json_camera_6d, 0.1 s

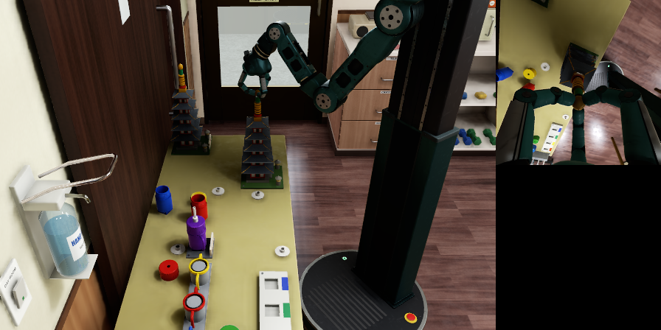R 34 -245 1623, 3 80 59, 99 6 -13, 13, tips 0 -14 135, 13 8 135, -13 7 135. Base. Camera 1808, -1 -82 -57
{"arm": {"position": [0.034, -0.245, 1.623], "rotation": [0.141, -0.592, 0.793, 0.990, 0.062, -0.130], "gripper": 0.013, "thumb": [0.000, -0.014, 0.135], "index": [0.013, 0.008, 0.135], "middle": [-0.013, 0.007, 0.135]}, "base": [0.000, 0.000, 0.000]}

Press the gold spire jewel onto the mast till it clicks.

{"arm": {"position": [0.035, -0.236, 1.629], "rotation": [0.141, -0.588, 0.796, 0.989, 0.054, -0.136], "gripper": 0.000, "thumb": [0.000, 0.006, 0.119], "index": [-0.014, -0.008, 0.106], "middle": [0.013, -0.009, 0.106]}, "base": [0.000, 0.000, 0.000]}
